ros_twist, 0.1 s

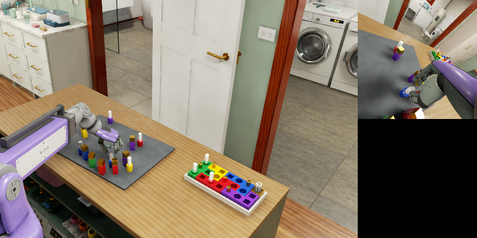R 552 287 98, 0 0 -100, 91 -42 0, 24, tips 15 28 122, 24 67 123, 6 67 122, -8 31 78, -18 32 70. Base. Camera 9 -794 982, 55 66 -52, 78 -62 5

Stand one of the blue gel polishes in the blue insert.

twist: {linear: {x: 0.001, y: 0.002, z: -0.087}, angular: {x: 0.00, y: 0.00, z: 0.00}}
gripper: {position: 0.025}
thumb: {thumb_x: 0.000, thumb_y: 0.000, thumb_z: 0.000}
index: {index_x: 0.000, index_y: 0.000, index_z: 0.000}
middle: {middle_x: 0.000, middle_y: 0.000, middle_z: 0.000}
ring: {ring_x: 0.000, ring_y: 0.000, ring_z: 0.000}
little: {little_x: 0.000, little_y: 0.000, little_z: 0.000}
cmd_vel: {linear: {x: 0.000, y: 0.000}, angular: {z: 0.00}}
